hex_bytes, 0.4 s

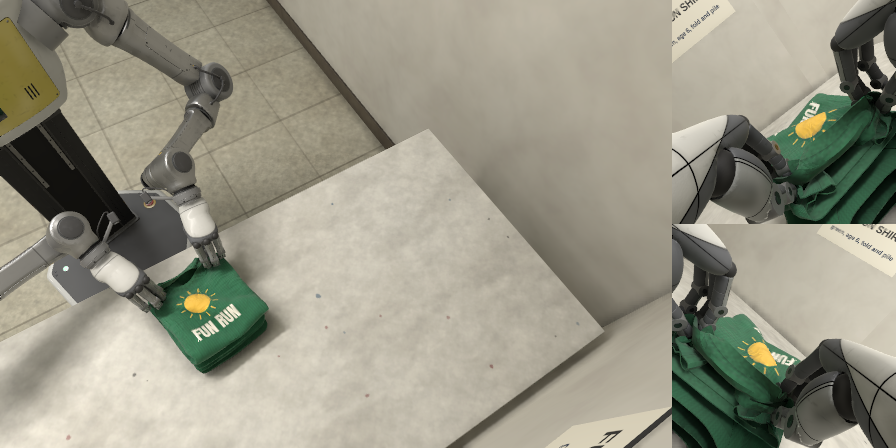R -384 1075 363, 29 93 -22, 75 -36 -56, 0, tips 19 50 132, 28 62 136, 8 64 137, -11 54 132. L -270 1076 464, 18 93 -31, -45 36 81, 0, tips 19 -51 131, 25 -64 136, 7 -62 137, -11 -54 132. Base. Camera 1165, 3 89 46, 100 -3 0

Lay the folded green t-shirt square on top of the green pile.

80A7B486E7F28027FFFFF80080080080080080080080080080080080080B85487481C80A7FCFFF800800800800800800800800800800800800800800800
